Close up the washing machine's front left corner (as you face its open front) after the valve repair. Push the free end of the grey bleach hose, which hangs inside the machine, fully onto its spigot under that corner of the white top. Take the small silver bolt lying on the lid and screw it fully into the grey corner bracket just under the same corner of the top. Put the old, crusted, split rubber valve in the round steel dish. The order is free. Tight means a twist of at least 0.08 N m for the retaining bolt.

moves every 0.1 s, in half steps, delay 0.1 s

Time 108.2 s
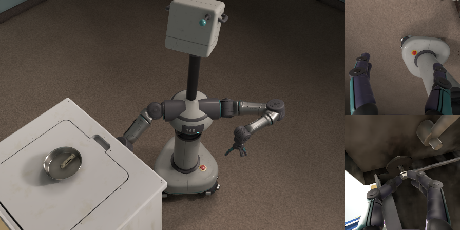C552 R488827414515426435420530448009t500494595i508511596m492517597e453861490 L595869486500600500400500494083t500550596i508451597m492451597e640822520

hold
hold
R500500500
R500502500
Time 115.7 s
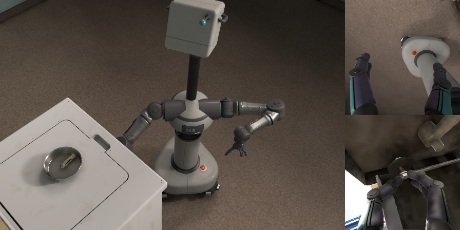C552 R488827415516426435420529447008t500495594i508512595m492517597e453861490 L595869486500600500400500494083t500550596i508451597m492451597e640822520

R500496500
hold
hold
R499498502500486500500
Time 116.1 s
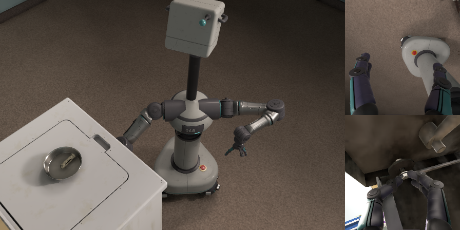C552 R488827414516426435420529447008t500495594i508512596m492517597e453861490 L595869486500600500400500494083t500550596i508451597m492451597e640822520

R499496502500474500500
R497496501500470500500
R497498501500468500500
R497498501500468500500
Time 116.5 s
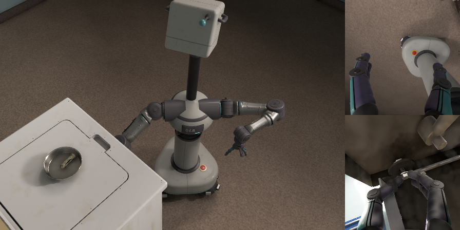C552 R488827415530426440434530431008t500495594i508512595m492517597e451857491 L595869486500600500400500494083t500550596i508451597m492451597e640822520

R497496501500468500500
R499496502500468500500
R499498502500470500500
R500498500498482499500
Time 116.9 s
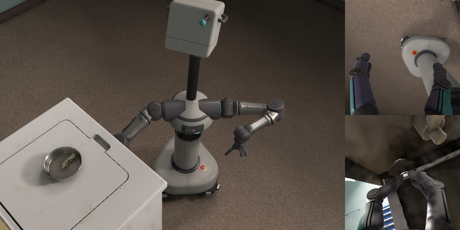C552 R487827415543426448452530417008t500495594i508512595m492517597e450854489 L595869486500600500400500494083t500550596i508451597m492451597e640822520

R500500500498494499500
hold
R500502500
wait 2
R502502501
R502504501
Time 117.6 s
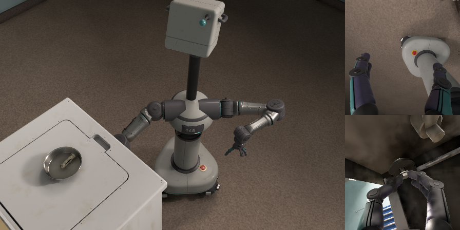C552 R487827415544425450454529416008t500495594i508512596m492517597e451854489 L595869487500600500400500494083t500550596i508451597m492451597e640822520

hold
Rt500505498
hold
hold
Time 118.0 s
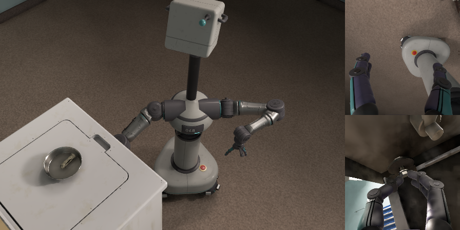C552 R487828415544426450454529416006t500497594i508512596m492517597e451854489 L595869486500600500400500494083t500550596i508451597m492451597e640822520

R499498502t500502499i500494498
Rt500499501i500499500
Rt500497501i500501500
Ri500501500m500501500
Rt500496501i500501500m500502500
Rt500496501i500502500
R500498500t500495501m500502500
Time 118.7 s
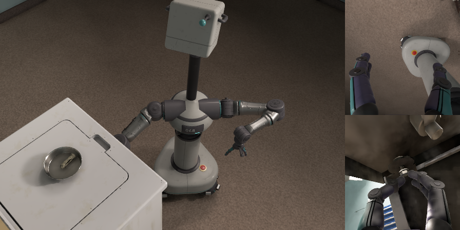C552 R487827415544426450454529416008t500497593i508513596m492518597e451854489 L595869486500600500400500494083t500550596i508451597m492451597e640822520

Rm500501500
Rm500499500
Rt500496501m500498500
Rt500493502i500500501m500497500
Rm500496500
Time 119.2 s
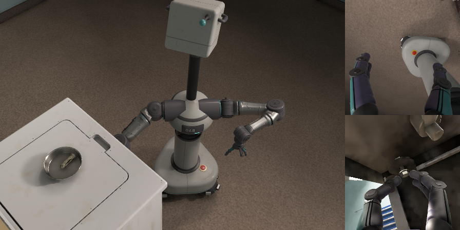C552 R487827415544426450454529416014t500491595i508515596m492518597e451854489 L595869486500600500400500494083t500550596i508451597m492451597e640822520

Ri500499501
R500500500500502500500t500498500
R500500500498510504500
R498498499495520507500t500499500
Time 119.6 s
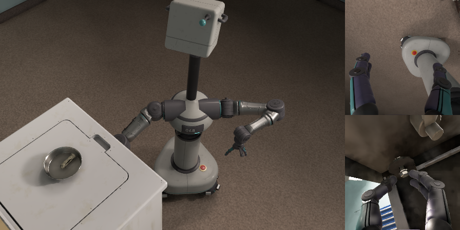C552 R487827415544426449453529417017t500486596i508514597m492515597e451854489 L595869486500600500400500494083t500550596i508451597m492451597e640822520

R496498498495526507500e500514506
R498500499495526507500
R498500499495526507500
R496498498496524505500
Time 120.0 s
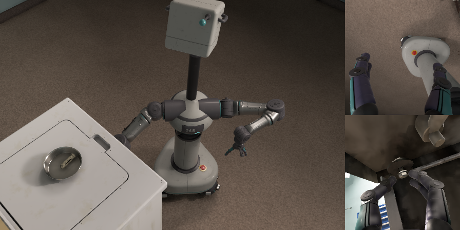C552 R487827415538426445436523426018t500485596i508514597m492515597e451857490 L595869486500600500400500494083t500550596i508451597m492451597e640822520

R491498496498514504500
R486500497
R484500502
R484498507
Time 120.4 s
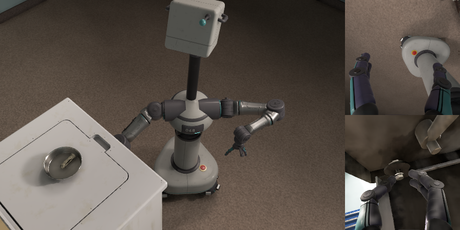C552 R485827414534426442430520432019t500484596i508514597m492515597e450856491 L595869487500600500400500494083t500550596i508451597m492451597e640822520

R492500510
R504500512
R513498510
R521498507
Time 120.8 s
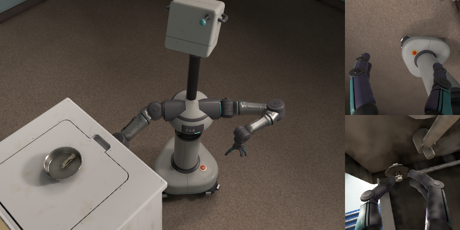C552 R484827416534426442430521432018t500485596i508514597m492515597e449856492 L595869487500600500400500494083t500550596i508451597m492451597e640821520

R524500490
R521500474
R513500479
hold
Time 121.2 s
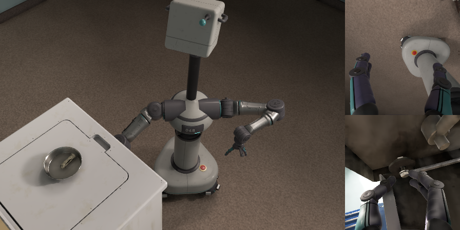C552 R488827413534426442430521432017t500486596i508514597m492515597e452857489 L595869486500600500400500494083t500550596i508451597m492451597e639821520

hold
Rt500498501
R502498501t500500501i500498500m500498500
R496498505t500503499i500497499m500496499
R488498508t500508497i500493498m500492498
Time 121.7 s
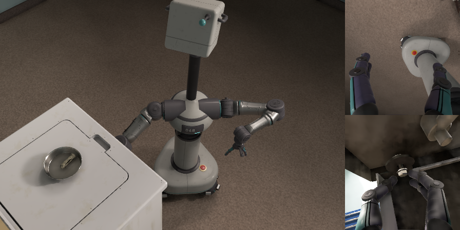C552 R488827413534426442430521432014t500487596i508513597m492513597e452857489 L595869487500600500400500494083t500550596i508451597m492451597e640822520

R478498500t500499500i500499500m500499500
R472498490t500497501i500501501
R475498498t500498501
R483496510
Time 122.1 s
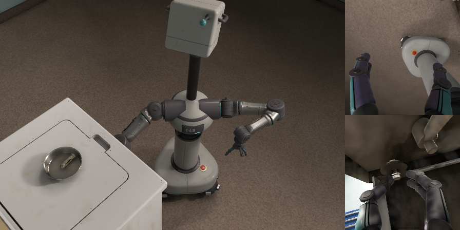C552 R484827413535426442430520432019t500481597i508511597m492512597e450856490 L595869486500600500400500494083t500550596i508451597m492451597e640821520

R499496517499502497500t500507499e493508512
R518498514t500507499e500512506
R524500499t500504499e509508493
R521500485t500501500e518506483
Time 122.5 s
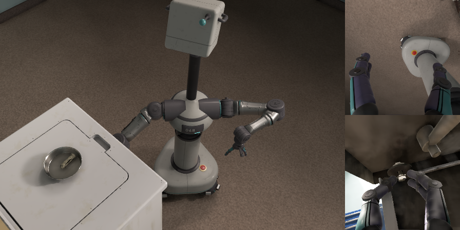C552 R486827415534426442429521432013t500488596i508512597m492512597e450857491 L595869487500600500400500494083t500550596i508451597m492451597e640821520

R512500486t500499500
R504498495
hold
hold
R485500494
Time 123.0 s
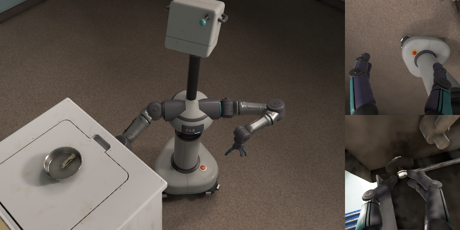C552 R488827413534426442429521432014t500487596i508512597m492512597e452857489 L595869486500600500400500494083t500550596i508451597m492451597e640822520

R472502489
R474502500
R481498514t500505499
R498496521t500509498
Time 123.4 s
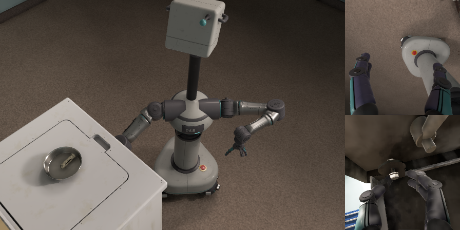C552 R484828413534426442430520432021t500479598i508512597m492512597e450856490 L595869487500600500400500494083t500550596i508451597m492451597e640822520

R517498516500500500500t500510497
R528498496t500506498
R520498478t500501500
R497500477t500498501
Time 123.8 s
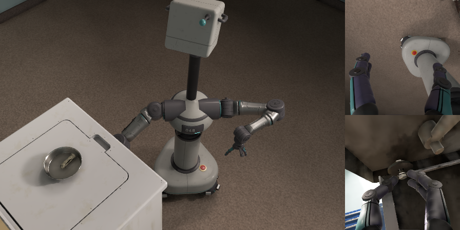C552 R487827414534426442429520432011t500489595i508512597m492512597e452857489 L595869486500600500400500494083t500550596i508451597m492451597e640822520

R477500486
R474500505
R478498521t500504499
R494496526t500508498
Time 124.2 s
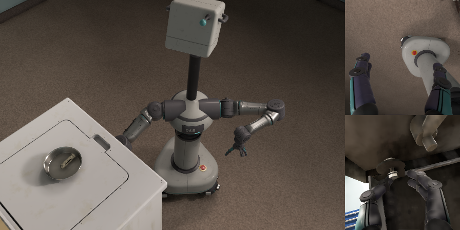C552 R484828412534426442429520432021t500480598i508512597m492512597e450856490 L595869486500600500400500494083t500550596i508451597m492451597e640822520

R514498519t500510498e496512509
R525498497
R520498478t500501500
R499500476t500498500
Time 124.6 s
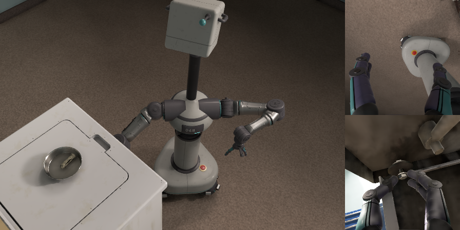C552 R487827414534426442429520432011t500489596i508512597m492512597e452857489 L595869486500600500400500494083t500550596i508451597m492451597e640821520

R477500486
R472500506
R476498521t500504499
R496496526t500508498
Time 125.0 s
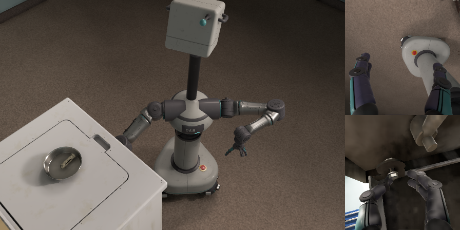C552 R484828413534426442429520432021t500479597i508512597m492512597e451856490 L595869487500600500400500494083t500550596i508451597m492451597e640821520

R517498518t500510498
R526498495t500505499
R520498478t500501500
R497500477t500499500
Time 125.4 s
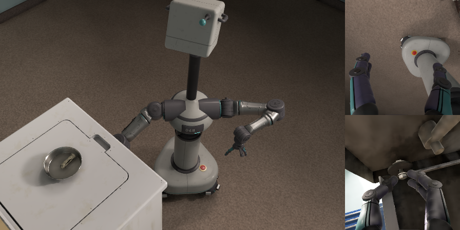C552 R487827414534426442429520432012t500489596i508512597m492512597e452857489 L595869486500600500400500494083t500550596i508451597m492451597e640821520

R477500486
R474498505t500499500
R476498521
R494496526t500507499
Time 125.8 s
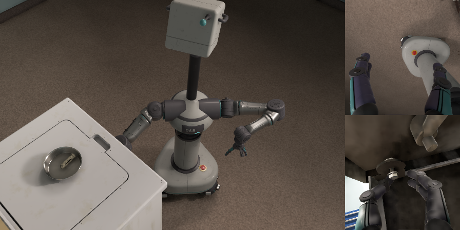C552 R485827412535426442429520432021t500480597i508512597m492512597e451856490 L595869486500600500400500494083t500550596i508451597m492451597e640821520

R516496519t500510498e494510510
R525500497e512512492
R518500477t500501500
R497498477t500499500
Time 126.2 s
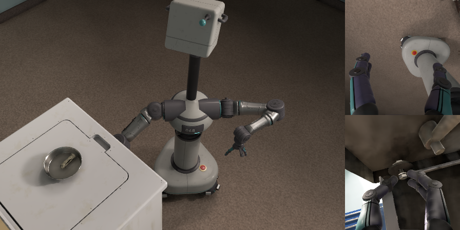C552 R487827414534426442429521432012t500489596i508512597m492512597e452857489 L595869486500600500400500494083t500550596i508451597m492451597e640821520

R477500486
R474500505
R478498521
R494496526t500508498
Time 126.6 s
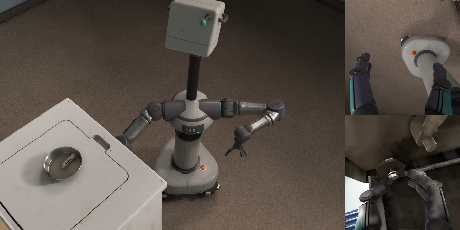C552 R484827412534426442429520432021t500480597i508512597m492512597e451856490 L595869486500600500400500494083t500550596i508451597m492451597e640821520

R517496518t500510498
R526500495
R522500479t500501500
R513500484t500498500
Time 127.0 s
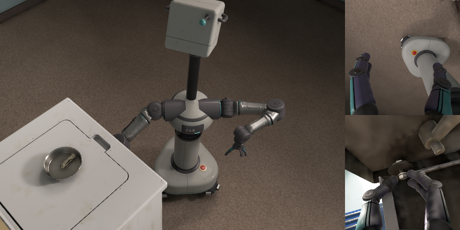C552 R487827414534426442429520432011t500489596i508512597m492512597e452857489 L595869486500600500400500494083t500550596i508451597m492451597e640821520

R504498495
hold
R500500500
R498500499
R483500495
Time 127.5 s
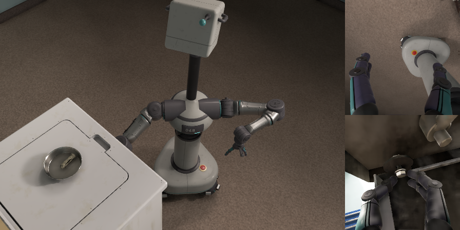C552 R488827412534426442429520432014t500487596i508512597m492512597e453856488 L595869487500600500400500494083t500550596i508451597m492451597e640821520

R468500493
R472500510e485502515
R482498527t500505499
R508496512t500509499
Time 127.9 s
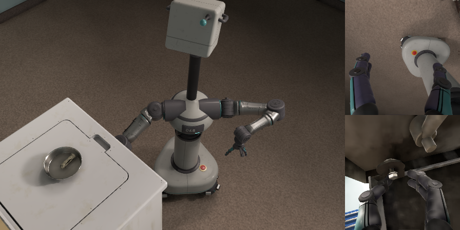C552 R484827413534426442429520432021t500480597i508512597m492512597e450856491 L595869486500600500400500494083t500550596i508451597m492451597e640822520

R533498488t500508499
R512500481t500504499
R477498488t500501500
R473498508
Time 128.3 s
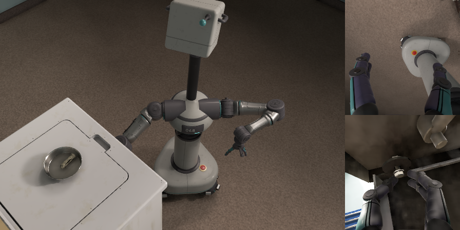C552 R486827412534426442430520432015t500485597i508512597m492512597e452856488 L595869486500600500400500494083t500550596i508451597m492451597e640822520

R481498525
R505496513t500509498
R531498489t500508497
R512498481t500506498
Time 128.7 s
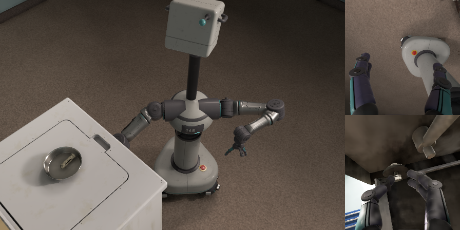C552 R486827414534426442429520432015t500486597i508512597m492512597e452856489 L595869486500600500400500494083t500550596i508451597m492451597e639821519

R477498486t500503499
R473500508t500501500
R481498525t500505499e479506524
R505496513t500508498
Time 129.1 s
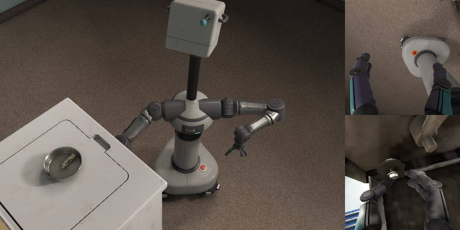C552 R484827413534426442430520432020t500481598i508512597m492512597e450856491 L595869486500600500400500494083t500550596i508451597m492451597e640822520

R530498491t500509497
R512498481
R477498486t500503499
R472498510t500501500
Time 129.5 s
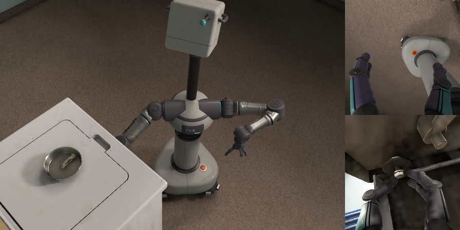C552 R486827412534426442430520432015t500486596i508512597m492512597e452856488 L595869486500600500400500494083t500550596i508451597m492451597e640822520

R480498527
R505498513t500510498
R531498487t500509498
R513500479
